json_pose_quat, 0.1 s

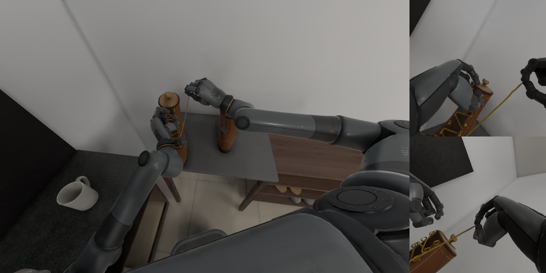R 586 -87 339, 77 55 -33, 4 47 88, 0, tips 17 40 108, 24 51 109, 6 44 67, -13 42 59. L 574 -4 266, 83 -54 -16, -55 -72 -41, 3, tips 17 -33 107, 25 -60 109, 6 -44 75, -13 -40 66. Base. Camera 124 -21 630, 62 -17 -76, -27 -96 0
{"right": {"position": [0.586, -0.087, 0.339], "rotation": [0.354, 0.235, 0.782, 0.456], "gripper": 0.000, "thumb": [0.017, 0.040, 0.108], "index": [0.024, 0.051, 0.109], "middle": [0.006, 0.044, 0.067], "ring": [-0.013, 0.042, 0.059]}, "left": {"position": [0.574, -0.004, 0.266], "rotation": [0.050, 0.666, -0.368, 0.647], "gripper": 0.003, "thumb": [0.017, -0.033, 0.107], "index": [0.025, -0.060, 0.109], "middle": [0.006, -0.044, 0.075], "ring": [-0.013, -0.040, 0.066]}, "base": [0.000, 0.000, 0.000]}

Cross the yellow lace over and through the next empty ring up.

{"right": {"position": [0.593, -0.086, 0.363], "rotation": [0.398, 0.163, 0.781, 0.454], "thumb": [0.018, 0.044, 0.106], "index": [0.024, 0.046, 0.106], "middle": [0.006, 0.045, 0.065], "ring": [-0.013, 0.042, 0.058]}, "left": {"position": [0.576, -0.011, 0.283], "rotation": [0.101, 0.626, -0.368, 0.680], "index": [0.025, -0.061, 0.109], "ring": [-0.013, -0.041, 0.067]}}
